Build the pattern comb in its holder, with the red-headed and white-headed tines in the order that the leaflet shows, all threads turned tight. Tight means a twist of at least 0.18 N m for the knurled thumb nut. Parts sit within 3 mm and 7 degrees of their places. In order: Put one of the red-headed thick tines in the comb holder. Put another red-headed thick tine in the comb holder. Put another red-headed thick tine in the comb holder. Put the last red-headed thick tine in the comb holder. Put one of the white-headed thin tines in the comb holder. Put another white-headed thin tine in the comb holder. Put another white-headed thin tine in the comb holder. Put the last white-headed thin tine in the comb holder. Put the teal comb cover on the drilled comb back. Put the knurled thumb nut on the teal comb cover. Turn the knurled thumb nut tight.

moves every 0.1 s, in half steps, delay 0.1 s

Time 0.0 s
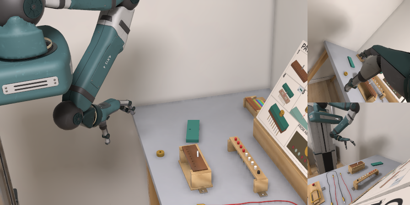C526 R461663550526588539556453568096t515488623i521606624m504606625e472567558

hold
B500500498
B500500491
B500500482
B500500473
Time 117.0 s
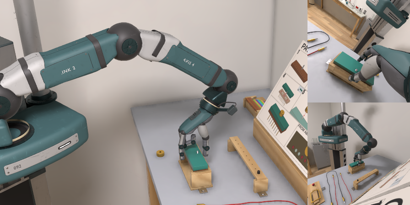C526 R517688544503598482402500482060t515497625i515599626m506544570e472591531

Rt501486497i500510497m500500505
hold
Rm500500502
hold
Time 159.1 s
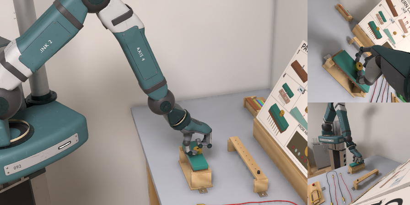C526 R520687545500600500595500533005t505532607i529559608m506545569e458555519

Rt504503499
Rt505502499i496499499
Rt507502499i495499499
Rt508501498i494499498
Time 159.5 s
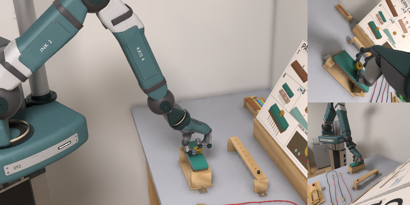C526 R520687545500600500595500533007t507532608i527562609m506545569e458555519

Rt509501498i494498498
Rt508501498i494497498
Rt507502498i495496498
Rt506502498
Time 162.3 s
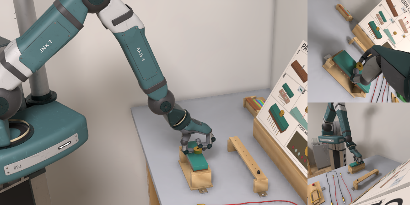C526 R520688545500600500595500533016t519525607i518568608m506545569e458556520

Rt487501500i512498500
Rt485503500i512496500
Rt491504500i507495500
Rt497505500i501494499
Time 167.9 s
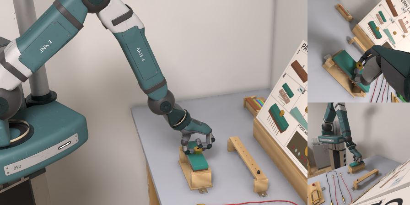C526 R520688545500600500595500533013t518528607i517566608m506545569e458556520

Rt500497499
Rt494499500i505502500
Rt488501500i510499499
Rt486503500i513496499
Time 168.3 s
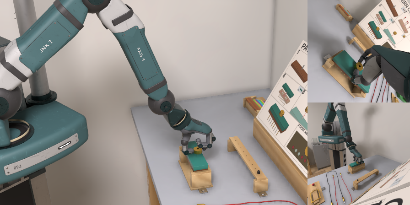C526 R520688545500600500595500533016t513526607i523568608m506545569e458556520

Rt490504500i509495500
Rt496505500i503494500
Rt502506499i498494499
Rt504507499i496493498
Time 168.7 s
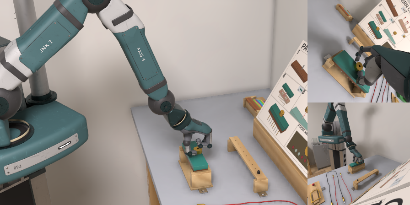C526 R520688545500600500595500533007t504531607i530561608m506545569e458556520

Rt505505499i497496499
Rt504503499i497498499
Rt505502499i496498499
Rt507502499i496499499
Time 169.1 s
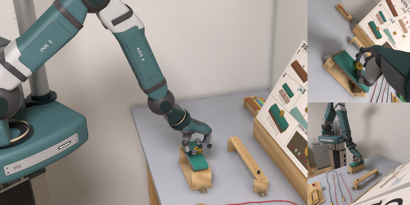C526 R520687545500600500595500533006t507532607i527562608m506545569e458555520

Rt508501498i494498498
Rt509501498i494498498
Rt509501498i494497498
Rt507502498i495496498
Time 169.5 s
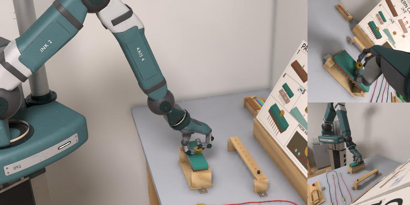C526 R520688545500600500595500533010t515530607i520565609m506545569e458555519

Rt506502498
Rt503498499i498500499
Rt503497500i500503500
Rt502497500i500504500
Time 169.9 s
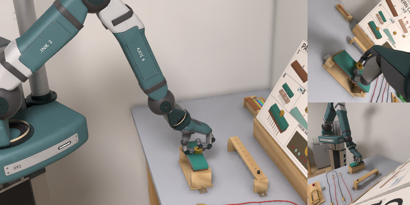C526 R520688545500600500595500533013t519528607i517566608m506545569e458556520

Rt497498500i503503500
Rt490500500i508500500
Rt486502500i513496500
Rt487503500i511495500
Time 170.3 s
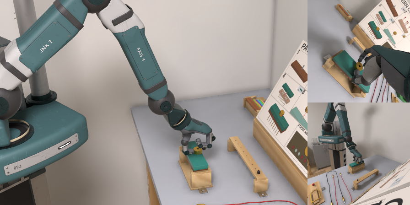C526 R520688545500600500595500533014t508527607i528566608m506545569e458556520

Rt493504499i505495499
Rt499506499i499494499
Rt504507499i497493498
Rt505505500i497495499
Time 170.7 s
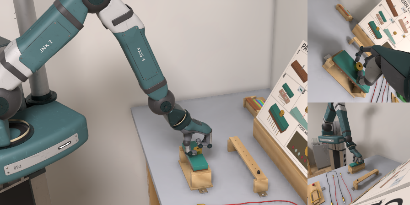C526 R520688545500600500595500533005t505532607i529560607m506545569e458556520

R500500500i497497499
Rt505503499i497498499
Rt506502499i496499499
Rt508501499i495499499
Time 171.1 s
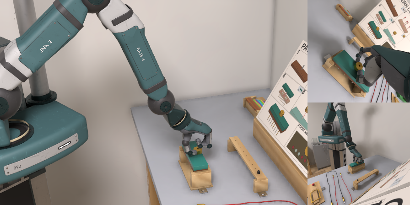C526 R520688545500600500595500533006t507532607i528561608m506545569e458555519

Rt509501498i494499498
Rt509501498i493498498
Rt508501498i494496498
Rt507502498
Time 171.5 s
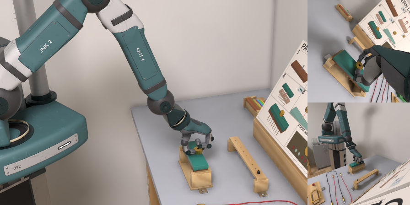C526 R520688545500600500595500533010t515530608i519565608m506545569e458555520

Rt504498499i498499500
Rt502498499i499502500
Rt501497499i499504500
Rt499498500i501503500
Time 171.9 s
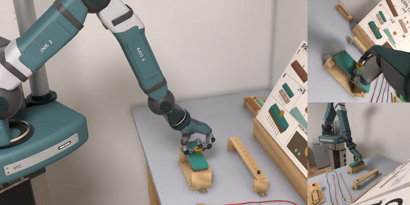C526 R520688545500600500595500533015t519526607i517568608m506545569e458556520

Rt493499500i506501500
Rt488501500i512498500
Rt486503500i513496500
Rt491504500i508495500
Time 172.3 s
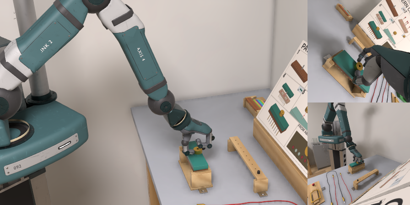C526 R520688545500600500595500533014t508527607i529567608m506545569e458556520

Rt497505500i501494499
Rt502506499i497493498
Rt504507499i496494498
Rt504504499
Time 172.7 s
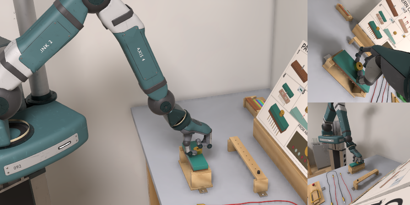C526 R520688545500600500595500533005t505532607i529560607m506545569e458556520

Rt505503499i497498499
Rt506502499i496498499
Rt507502499i495499499
Rt508501498i494499498
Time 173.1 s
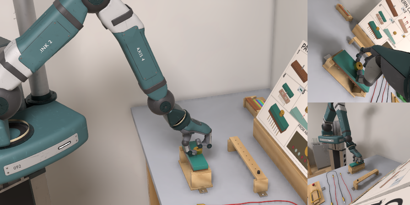C526 R520688545500600500595500533008t509531608i526563608m506545569e458555520

Rt509501498i494498498
Rt508501498i494496498
Rt507502498
Ri498495498
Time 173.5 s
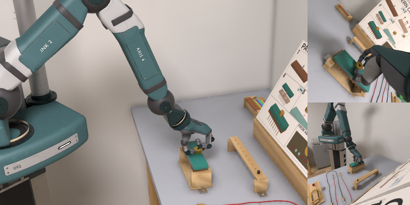C526 R520688545500600500595500533011t517529607i518565608m506545569e458556520

Rt503498499i499501499
Rt503497499i499504500
Rt501497500
Rt496498500i504503500
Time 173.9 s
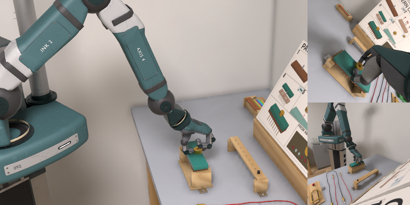C526 R520688545500600500595500533015t520526607i517568608m506545569e458556520

Rt489500500i510499500
Rt485502500i513496500
Rt488504500i509495500
Rt495505500i504495500
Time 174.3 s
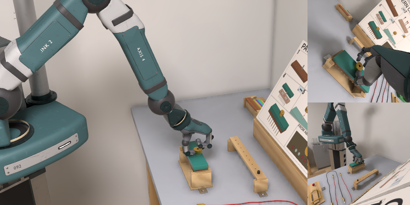C526 R520688545500600500595500533013t505527607i530565608m506545569e458556520

Rt501506499i499494499
Rt504507499i497493498
Rt505505499
Rt504503499i497497499
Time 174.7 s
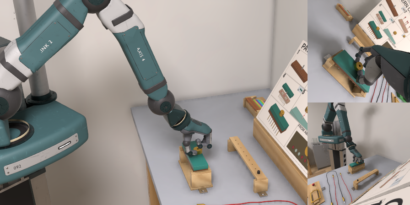C526 R520688545500600500595500533005t505532607i529560607m506545569e458556520

Rt505502499i496498499
Rt506502499i495499499
Rt507501498i494499498
Rt509501498i494498498
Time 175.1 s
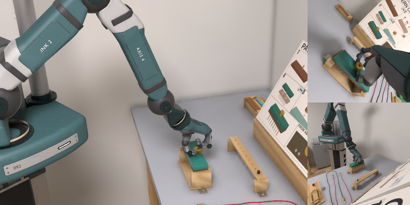C526 R520688545500600500595500533008t509532608i525563609m506545569e458556520

Rt509501498i494497498
Rt508501498i495496498
Rt506502498
Rt503498499i498499499
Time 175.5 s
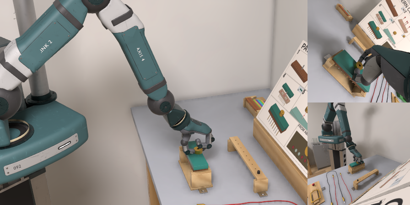C526 R520688545500600500595500533011t518529607i518565609m506545569e458556520

Rt502497499i499502499
Rt501497500i499504500
Rt498498500i502503500
Rt492500500i508501500
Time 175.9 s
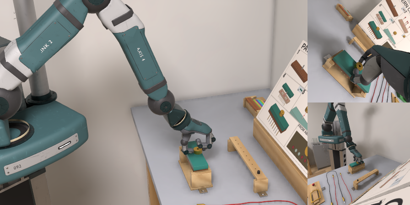C526 R520688545500600500595500533016t518526607i519568608m506545569e458556520

Rt487502500i513497500
Rt486503500i511495500
Rt492504500i506495500
Rt498505499i500494499
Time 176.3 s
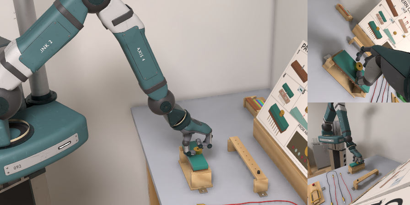C526 R520688545500600500595500533011t504529607i531564608m506545569e458556520

Rt503507499i497494498
Rt504506499i496494498
R500500500t505504499
Rt505503499i497498499
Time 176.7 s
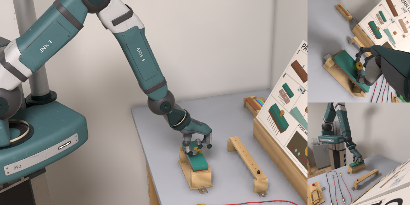C526 R520688545500600500595500533005t505532607i529560607m506545569e458556520

Rt506502499i496499499
Rt508501499i495499499
Rt509501498i494498498
Rt509501498i494497498
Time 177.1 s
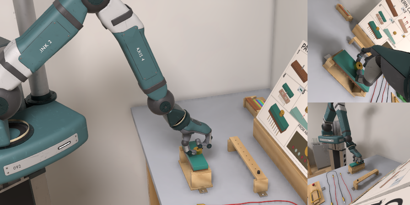C526 R520688545500600500595500533008t510531608i524564608m506545569e458555519

Rt508501498i494496498
Rt507502498
hold
Rt503498499i499501500
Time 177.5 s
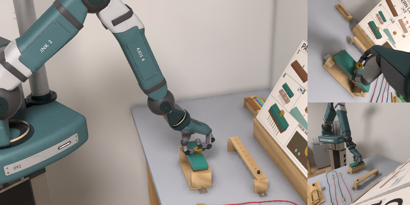C526 R520688545500600500595500533011t518529607i518565608m506545569e458556520

Rt502496499i499504500
Rt500497500i500504500
Rt494499500i505502500
Rt489501500i511499500
